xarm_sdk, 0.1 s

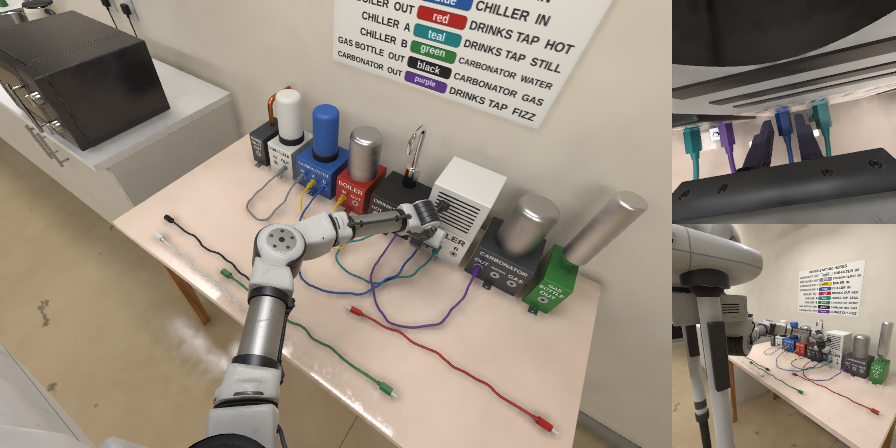R 953 37 59, 44 0 -90, 1 -100 1, 28. Base. Camera 305 -69 829, 55 35 -76, 57 -82 3
arm.set_servo_cartesian([953.3, 37.1, 58.5, 179.4, -26.4, 0.9])
arm.set_gripper_position(216)
base.move(0.0, 0.0, 0.0)

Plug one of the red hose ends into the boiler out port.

arm.set_servo_cartesian([942.1, 38.3, 83.6, 179.3, -26.4, 3.2])
base.move(0.2, 0.0, 0.0)
